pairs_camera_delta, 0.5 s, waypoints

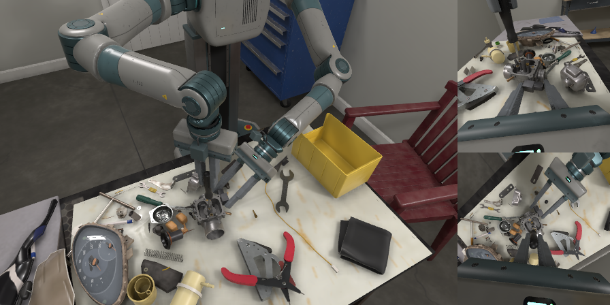R -50 68 760, -1 67 74, 94 26 -23, 19. L -18 131 919, -68 73 4, -60 -59 53, 54. Camera 815, 1 -68 -74

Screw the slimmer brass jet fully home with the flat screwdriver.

R: position x=+2 y=+1 z=+0 rotation rx=-0.1 ry=+0.1 rz=+0.1 grip=-19 | L: position x=+0 y=+0 z=+0 rotation rx=+0.1 ry=+0.0 rz=+0.0 grip=-6
